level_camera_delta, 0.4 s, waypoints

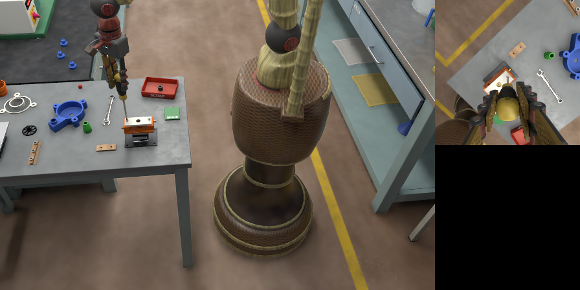R -303 854 1043, -2 100 -1, -83 -1 55, 31. Base. Camera 1974, 1 74 67, 100 -2 0

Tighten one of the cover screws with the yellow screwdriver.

R501497499500487501469 B500500500
